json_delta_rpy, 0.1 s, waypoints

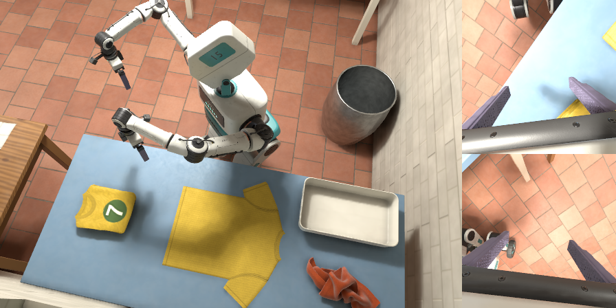R 398 -450 133, 0 0 -100, 0 -100 0, 128. L 506 -50 153, 0 0 -100, 0 100 0, 128. Base. Camera 535 713 1536, -23 -33 -91, -83 56 1

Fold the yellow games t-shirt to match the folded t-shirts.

{"right": {"position": {"x": 0.0, "y": 0.0, "z": 2.0}, "rotation": {"roll": 0.0, "pitch": -0.1, "yaw": 0.0}}, "left": {"position": {"x": 0.3, "y": 1.5, "z": 0.2}}, "base": {"forward": 14.4, "left": 1.6, "turn_left": 10.5}}
